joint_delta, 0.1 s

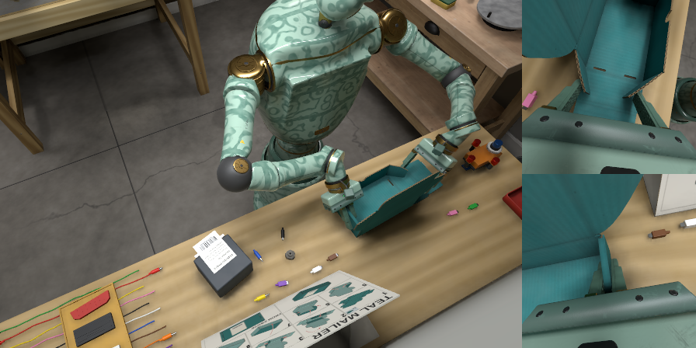R joints 96 35 -111 123 57 -89 126, 509 -113 27, 67 6 -74, 7 -100 -1, 10. L joints 51 47 -45 112 108 -88 -10, 471 143 42, 11 -58 -81, -99 -11 -6, 92. Torso joints 300. Base. Camera 814 -539 1027, -49 22 -84, 44 90 -2

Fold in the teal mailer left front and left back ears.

R491502494501475498508497 L514487474545417491585495 B500500500
